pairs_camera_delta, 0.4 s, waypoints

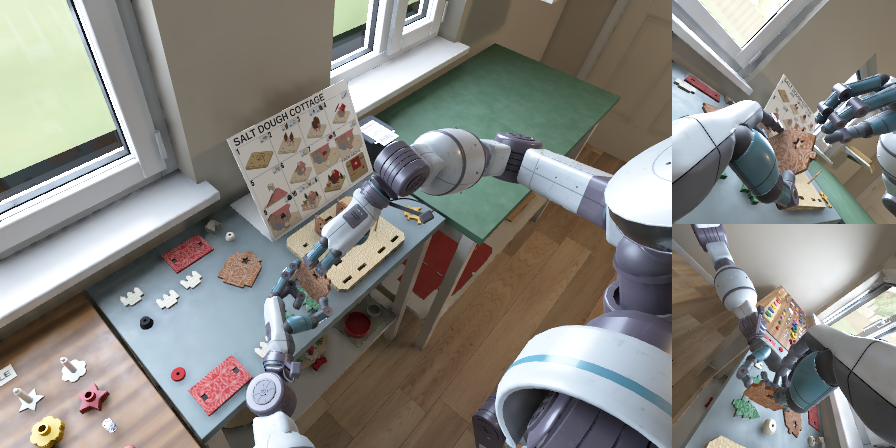R -18 80 912, -37 57 74, -67 39 -63, 21, tips 22 37 153, 30 79 155, 5 78 154. L -51 146 982, 67 -47 58, 69 68 -24, 49, tips 23 -20 139, 31 -126 154, 9 -54 93. Base. Camera 926, 6 -66 -75

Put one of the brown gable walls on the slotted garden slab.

R: position x=-15 y=+21 z=+32 rotation rx=-1.2 ry=+0.1 rz=-0.5 grip=+1 thumb thumb_x=+0 thumb_y=+0 thumb_z=+0 index index_x=+0 index_y=+1 index_z=+0 middle middle_x=+0 middle_y=+0 middle_z=+0 | L: position x=+0 y=+0 z=+0 rotation rx=+0.0 ry=+0.0 rz=-0.1 grip=-3 thumb thumb_x=+0 thumb_y=-1 thumb_z=-1 index index_x=+0 index_y=+4 index_z=+1 middle middle_x=+0 middle_y=-1 middle_z=-1 | base forward=+0 left=+0 turn_left=+0.0
